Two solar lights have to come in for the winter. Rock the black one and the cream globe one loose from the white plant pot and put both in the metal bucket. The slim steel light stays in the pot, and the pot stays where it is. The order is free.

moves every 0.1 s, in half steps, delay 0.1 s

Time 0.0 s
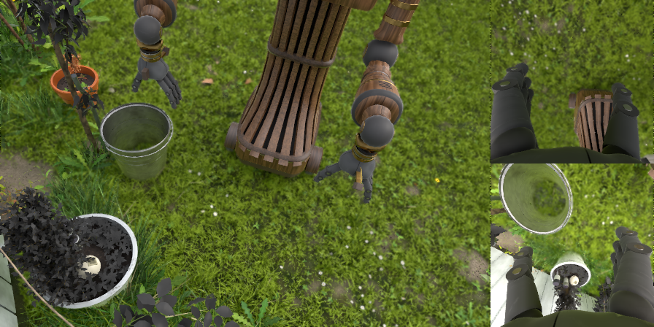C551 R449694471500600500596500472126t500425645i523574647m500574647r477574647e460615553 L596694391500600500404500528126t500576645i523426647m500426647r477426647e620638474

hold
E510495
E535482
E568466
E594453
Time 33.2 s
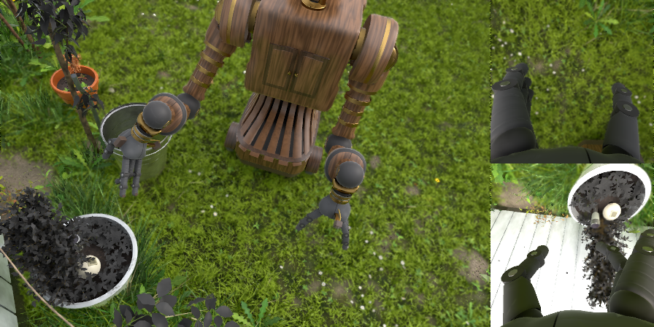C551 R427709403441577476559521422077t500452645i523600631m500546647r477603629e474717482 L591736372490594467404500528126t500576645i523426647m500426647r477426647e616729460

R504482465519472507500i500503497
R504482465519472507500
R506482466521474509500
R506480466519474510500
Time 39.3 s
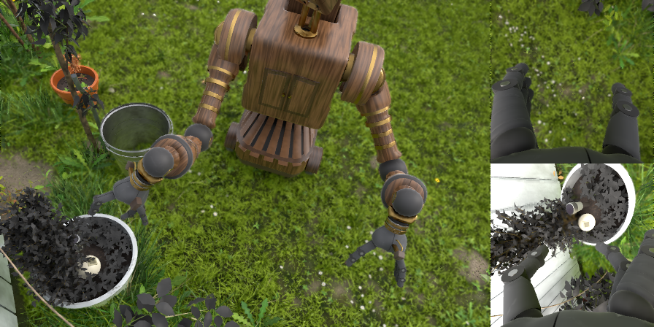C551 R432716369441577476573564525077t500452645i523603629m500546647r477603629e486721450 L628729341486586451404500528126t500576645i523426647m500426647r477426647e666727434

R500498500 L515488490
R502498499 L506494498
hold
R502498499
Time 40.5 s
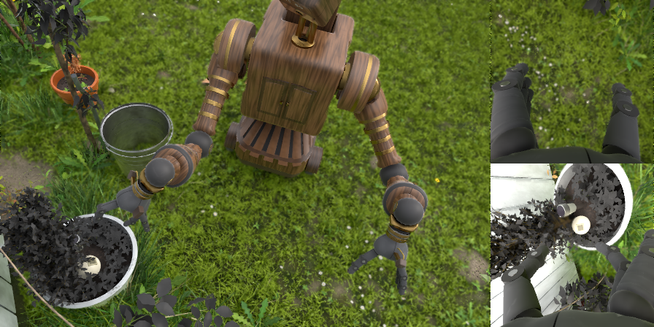C551 R432730369441577476573564525077t500452645i523603629m500546647r477603629e487733450 L629742340486585450404501528126t500576645i523426647m500426647r477426647e668738435

R500540500e500542500 L500538500e501540502
R500538500e502540499 L500538500e500540500
R500536500e502540499 L500538500e500540500
R501528502e500536497 L501528502e503536497
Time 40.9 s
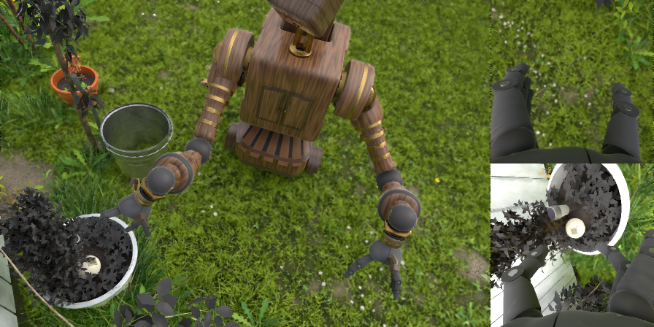C551 R432738369441577476573564525077t500452645i523603629m500546647r477603629e487742450 L630751340486585450404501528126t500576645i523426647m500426647r477426647e668747435

R500516500e499524496 L500514500e502524496
R498502501 L497502497
L496498498
R498500501
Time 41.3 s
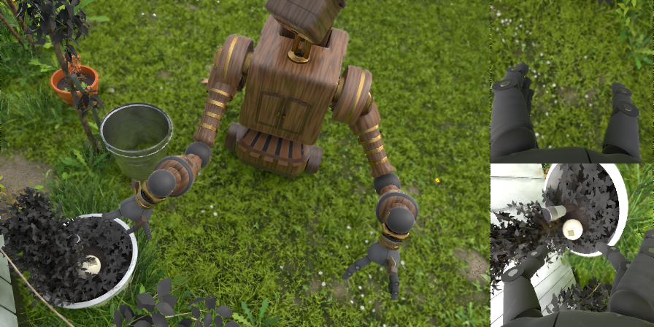C551 R432739369441577476573564525077t500452645i523603629m500546647r477603629e487744449 L629752340486585450404501528126t500576645i523426647m500426647r477426647e667750434

hold
hold
R496504495
R488510489501502502500
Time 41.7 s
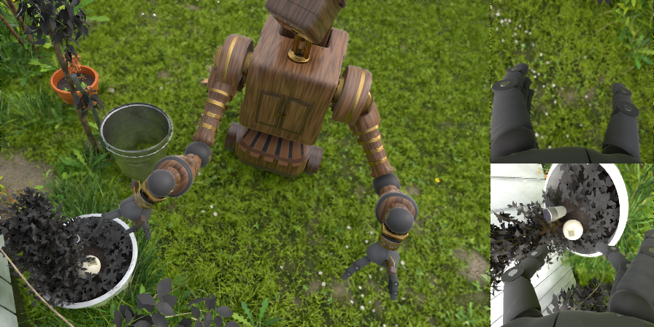C551 R432740369441577476573564525077t500452645i523603629m500546647r477603629e486744450 L629752340486585450404501528126t500576645i523426647m500426647r477426647e667750434

R479518478503504500500
R470528470504506499500
R463532468506506498500
R462534467506506498500
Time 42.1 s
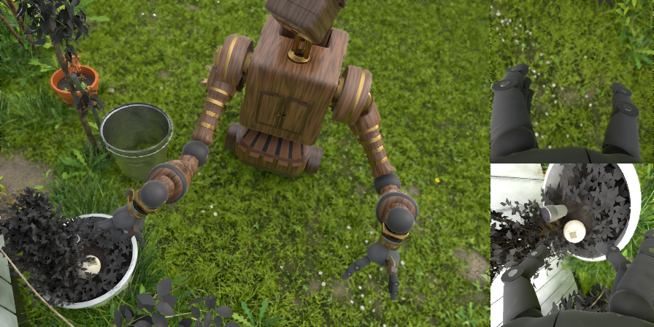C551 R425745363440578481574563524078t500450645i523603629m500546647r477603629e483739446 L629752340486585450404501528126t500576645i523426647m500426647r477426647e668750434

R462536474506506498500t500502500
R471540478t500505500
R476530481500500497500t500504500
R480528488500498494500
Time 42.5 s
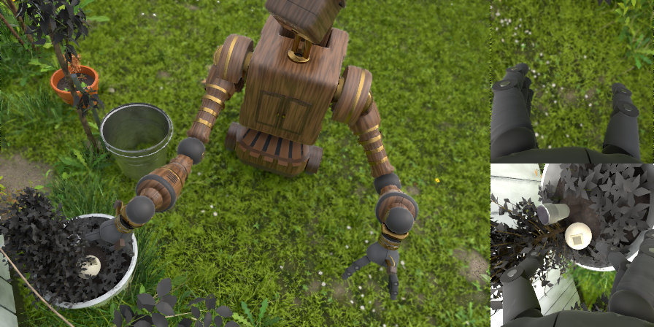C551 R418753358441579485576561524076t500452645i523603629m500546647r477603629e480732444 L629752340486585450404501528126t500576645i523426647m500426647r477426647e668749434

R481528493499498493500t500503500
R482528494498498494500
R483530496500496494500
R485536497 L499502498500500500500
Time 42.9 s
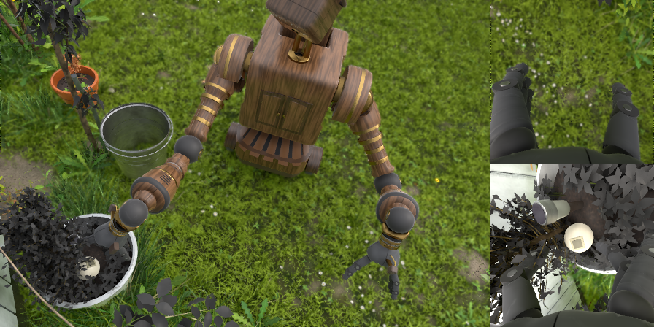C551 R415755356442579482576561523076t500452644i523603629m500546647r477603629e478731444 L629752340486585450404500528126t500576645i523426647m500426647r477426647e668749434

R487538500
hold
Rt500505502
R490532501t500506502
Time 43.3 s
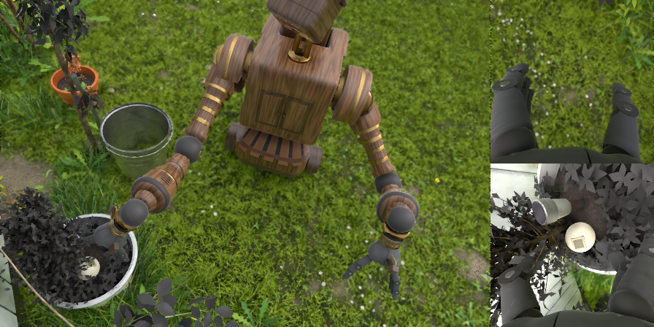C551 R415755356441578481575562522079t500449644i523603629m500546647r477603629e478733445 L630752341486585450404500528126t500576645i523426647m500426647r477426647e668749435

Rt500507502
hold
R490534501t500507502
R491532502t500507502
R494528502t500507502
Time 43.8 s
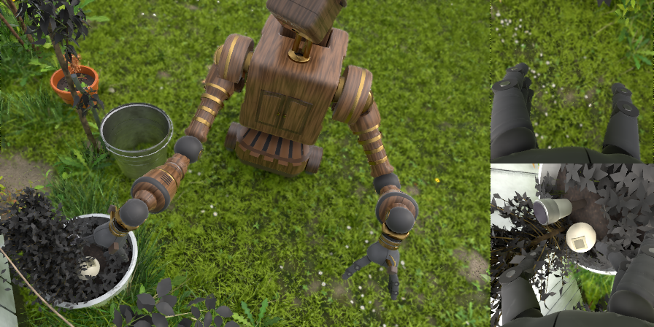C551 R415755356440578481575563522077t500451644i523603629m500546647r477603629e478733445 L629752340485585450404500528126t500576645i523426647m500426647r477426647e667750434

R501520502509500489500
R505510503509502492500t500508502
R508498504508502494500t500509502
R511488504505502496500
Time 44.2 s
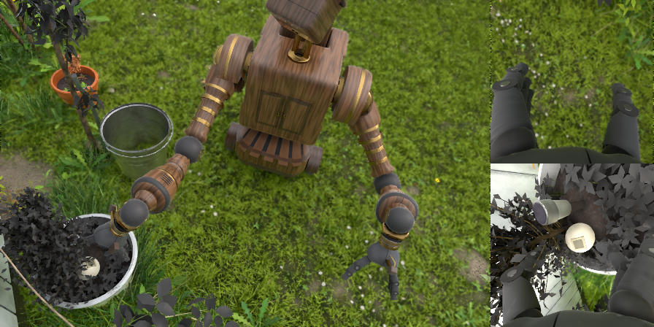C551 R415755357441579483575562523078t500450646i523603629m500546647r477603629e478732444 L629752340486585450404500528126t500576645i523426647m500426647r477426647e668750434

R513486502t500508501
R510486502t500505500
R506490500502500499500t500502499
Rt500500499
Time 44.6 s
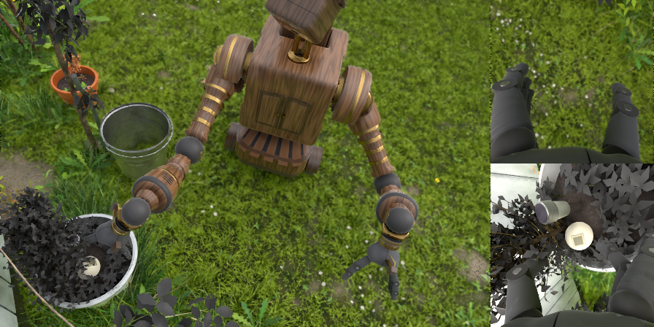C551 R417752357442580484576560523069t500459647i523603629m500546647r477603629e479731443 L629752340486585450404500528126t500576645i523426647m500426647r477426647e668749434

Rt500497499
Rt500496499
Rt500495499
R504494502501500502500t500495499
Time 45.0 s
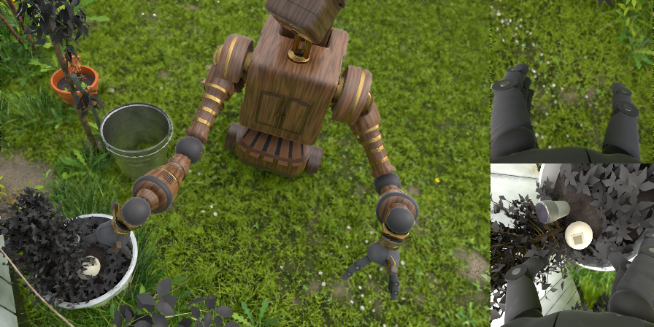C551 R418752357442580485577560523071t500457646i523603629m500546647r477603629e479731443 L629752340486585450404500528126t500576645i523426647m500426647r477426647e668749434

R511490504501500504500t500495499
R523484509t500495499
R534474518500498506500
R542464528497498505500
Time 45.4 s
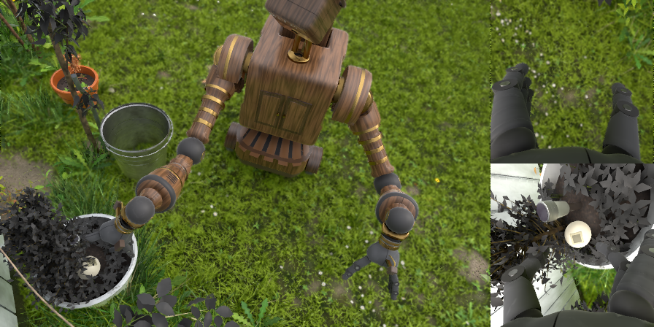C551 R421749359440579485575562523076t500452645i523603629m500546647r477603629e482735444 L629752340486585450404500528126t500576645i523426647m500426647r477426647e668750434

R546464532495498504500t500499500
R543468529493502504500t500501501
R536476524487506503500t500500501m500501500
R528488518482512500500
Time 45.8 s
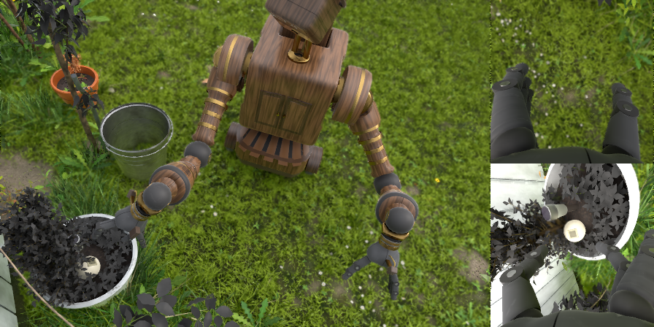C551 R431742365438575480573566520077t500451645i523603629m500546647r477603629e489743447 L629752340486585450404500528126t500576645i523426647m500426647r477426647e668750434

R517500511476516497500m500502500
R514506507473518496500
R515508506471520496500t500499500m500502500
R515508506471520496500
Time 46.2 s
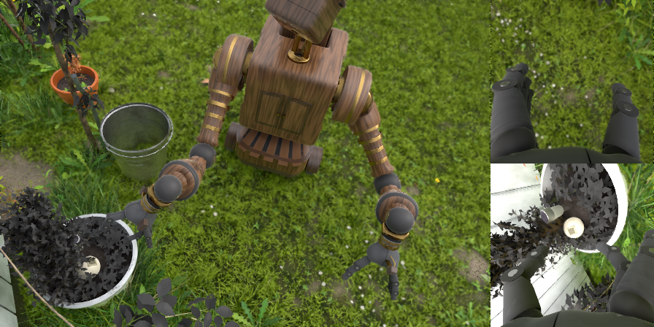C551 R436742367436572473576565495079t500451645i523603629m500547647r477603629e492748451 L629752340486585450404500528126t500576645i523426647m500426647r477426647e668750434

R514508507472520495500t500498500m500502500
R514508507472520495500
R512508505473520496500m500501500
R508510504474520494500
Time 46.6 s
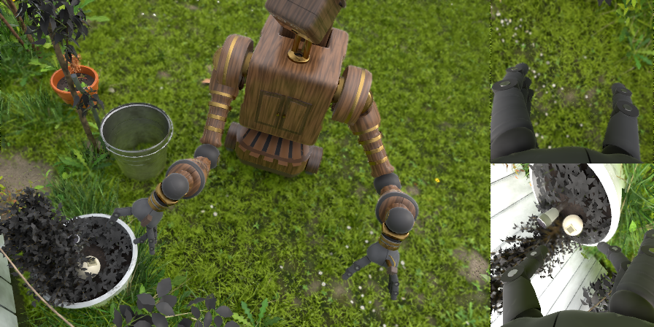C551 R439744369434568468575559469082t500449645i523603629m500549647r477603629e496753455 L629752340486585450404500528126t500576645i523426647m500426647r477426647e668750434

R507510502472520492500
R504512502474520494500
R501512502474520494500
R501512502474520491500
